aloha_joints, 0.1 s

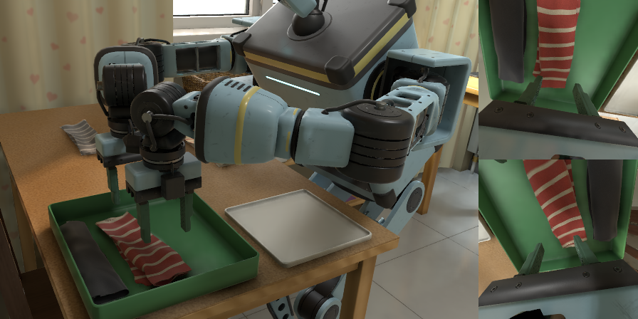R joints 124 6 -84 69 89 -96 -20, 577 4 81, -3 1 -100, 99 -12 -3, 59. L joints 127 27 -89 83 93 -93 -41, 587 145 80, -2 1 -100, -99 11 2, 60. Torso joints 285. Base. Camera 925 745 506, -58 -71 -40, -79 61 5
[2.225, 0.479, -1.562, 1.444, 1.624, -1.626, -0.717, 0.55, 2.167, 0.105, -1.460, 1.211, 1.554, -1.675, -0.346, 0.53, 0.285, 0.000, 0.000, 0.000]

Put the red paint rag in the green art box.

[2.237, 0.485, -1.554, 1.476, 1.624, -1.636, -0.691, 0.57, 2.180, 0.093, -1.454, 1.231, 1.552, -1.683, -0.315, 0.53, 0.285, 0.000, 0.000, 0.000]
